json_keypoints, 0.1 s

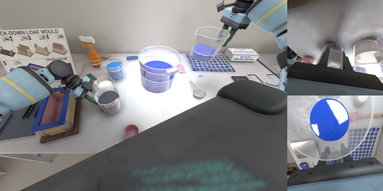R 428 -615 266, 1 2 -100, 95 -31 0, 35. L 522 47 57, -26 -41 -88, 84 -54 0, 33. Base. Head -26 52. Camera 122 -33 503, 56 -27 -78, -44 -90 0
{"right": {"points": [427.3, -616.5, 386.4, 401.7, -606.2, 266.4, 454.4, -623.2, 266.5]}, "left": {"points": [552.8, 96.0, 162.2, 544.3, 32.7, 57.2, 499.2, 61.3, 57.2]}, "base": [0.0, 0.0, 0.000], "head": [-0.450, 0.902]}

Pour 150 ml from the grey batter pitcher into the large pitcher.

{"right": {"points": [434.5, -571.3, 407.4, 414.9, -559.8, 287.4, 456.8, -577.4, 287.5]}, "left": {"points": [552.3, 96.5, 162.2, 529.7, 42.0, 57.2, 512.8, 52.7, 57.2]}, "base": [-0.2, 0.1, 0.000], "head": [-0.449, 0.902]}
